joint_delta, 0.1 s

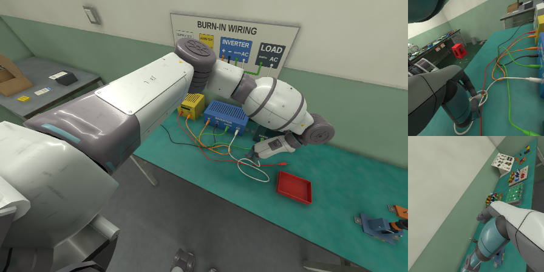R joints -7 9 70 144 71 -58 70, 361 -540 303, 87 45 -19, 43 -89 -12, 119, tips 21 -14 152, 30 130 154, 6 130 155. L joints 112 8 -110 90 -76 104 40, 586 -41 73, 12 12 -99, 70 -71 0, 0, tips 24 -46 133, 27 -71 136, 9 -55 79. Torso joints 469. Base. Head 26 51. Camera 190 33 624, 57 28 -77, 44 -90 0

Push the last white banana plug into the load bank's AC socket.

R500500500500501500500500t500500500 L509454483485435511390500t502480489i504520487m500500500 B500500500
